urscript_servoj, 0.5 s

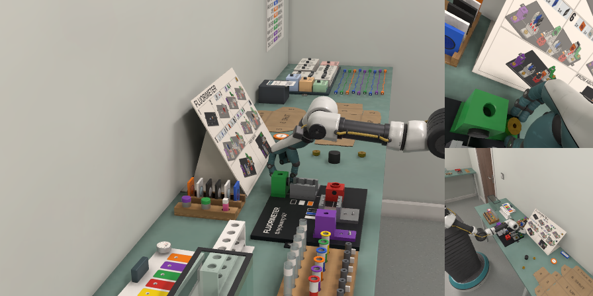R joints 31 21 64 5 -61 21, 582 -453 24, -1 0 -100, 88 -47 -1, 28, tips 15 25 125, 24 68 126, 6 67 125, -10 42 57, -22 41 51. Torso joints 428. Base. Camera 577 1108 670, 10 -94 -34, -99 -10 -3
servoj([0.5354, 0.3624, 1.1099, 0.0884, -1.0607, 0.3738])
rq_move(181)
set_thumb([0.015, 0.025, 0.125])
set_index([0.024, 0.068, 0.126])
set_middle([0.006, 0.067, 0.125])
set_ring([-0.010, 0.042, 0.057])
set_little([-0.022, 0.041, 0.051])
set_torso([0.428])
set_base([0.000, 0.000, 0.0000])

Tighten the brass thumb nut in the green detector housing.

servoj([0.6028, 0.4888, 1.0257, 0.6683, -1.0828, -0.4528])
rq_move(179)
set_thumb([0.015, 0.025, 0.124])
set_index([0.024, 0.068, 0.125])
set_middle([0.006, 0.069, 0.125])
set_ring([-0.010, 0.040, 0.063])
set_little([-0.021, 0.039, 0.059])
set_base([0.000, 0.000, -0.0002])
